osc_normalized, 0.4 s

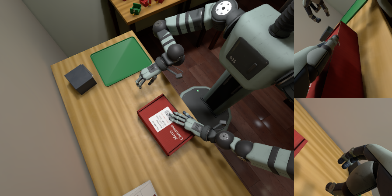R 504 -161 134, 34 -2 -94, 94 -6 34, 40, tips 12 13 104, 20 66 105, 5 65 105, -8 34 56. L 420 81 35, 16 -27 -95, -43 85 -31, 26, tips 47 -87 62, 22 -121 81, 4 -130 84, -15 -122 82. Base. Camera 644 144 759, -17 -35 -92, -87 49 -3

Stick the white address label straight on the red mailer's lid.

[0.000, 0.000, 0.000, 0.000, 0.000, 0.000, -0.14, -0.001, -0.034, 0.000, 0.000, 0.030, 0.000, 0.000, 0.029, 0.000, 0.000, 0.000, 0.000, -0.001, 0.002, 0.058, 0.000, 0.000, 0.000, 0.44, 0.000, 0.000, 0.000, 0.000, 0.000, 0.000, 0.004, 0.018, 0.013, 0.000, 0.000, 0.000, 0.000, 0.000, 0.000]
